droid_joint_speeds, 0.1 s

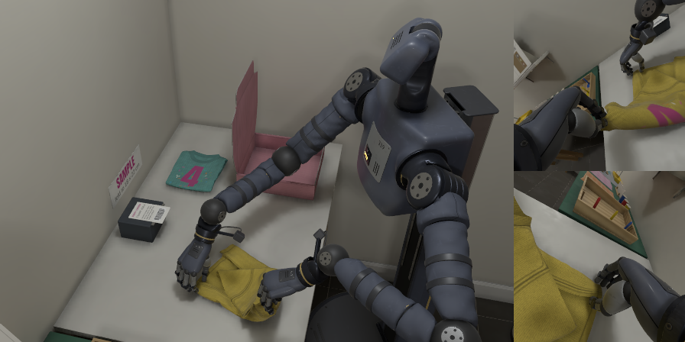R joints 40 7 -46 67 37 -56 -10, 607 13 27, 0 0 -100, 70 71 0, 28, tips 15 25 124, 21 68 125, 4 68 125, -12 69 122, -28 71 109. L joints 33 69 -59 136 21 -60 62, 439 214 162, 17 -4 -99, -96 23 -17, 0, tips 17 -39 124, 22 -53 126, 8 -50 125, -13 -47 122, -28 -49 109. Torso joints 729. Base. Camera 639 1026 1264, -15 -76 -63, -98 20 0

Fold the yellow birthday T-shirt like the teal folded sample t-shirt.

[-0.01, 0.00, 0.00, -0.01, -0.01, 0.02, 0.00, 0.71, 0.000, 0.000, 0.000, 0.000, 0.000, 0.000, 0.000, 0.000, 0.000, 0.000, 0.000, 0.000, 0.000, 0.000, 0.000, 0.00, 0.00, 0.00, 0.00, 0.00, -0.01, 0.00, 0.99, 0.000, 0.000, 0.000, 0.000, 0.000, 0.000, 0.000, 0.000, 0.000, 0.000, 0.000, 0.000, 0.000, 0.000, 0.000, 0.000, 0.000, 0.000, 0.00]
